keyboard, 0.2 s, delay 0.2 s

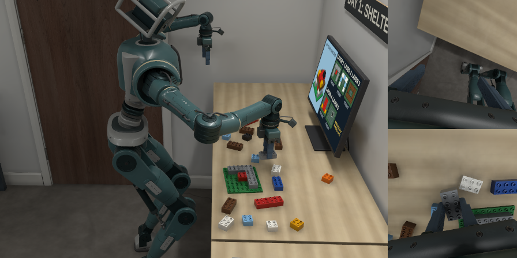R 279 871 1422, 1 100 0, 18 0 -98, 31. L 56 732 2143, 1 100 0, 13 0 -99, 110. Base. Camera 934, 0 47 88, 100 1 0

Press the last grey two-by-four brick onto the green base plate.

R> a28 r3 s32 e2 x31
